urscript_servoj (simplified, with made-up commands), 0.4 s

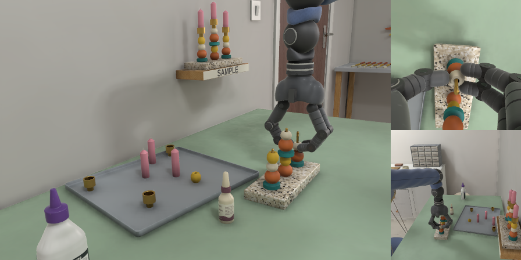R joints 122 66 -130 127 -75 5 -21, 566 -421 66, -1 0 -100, -98 20 1, 14, tips 0 -21 158, 15 16 160, -15 16 160. Torso joints 474. Base. Camera 461 391 343, 40 -87 -27, -91 -41 -4
servoj([2.1380, 1.1443, -2.2628, 2.2205, -1.3110, 0.0802, -0.3585])
rq_move(232)
set_thumb([0.000, -0.021, 0.158])
set_index([0.015, 0.016, 0.160])
set_middle([-0.015, 0.016, 0.160])
set_torso([0.474])
set_base([0.000, 0.000, 0.0000])

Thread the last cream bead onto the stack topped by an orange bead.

servoj([2.1370, 1.1444, -2.2620, 2.2197, -1.3103, 0.0795, -0.3590])
rq_move(223)
set_thumb([0.000, -0.024, 0.159])
set_index([0.015, 0.019, 0.160])
set_middle([-0.015, 0.019, 0.160])
set_base([0.000, 0.000, 0.0003])
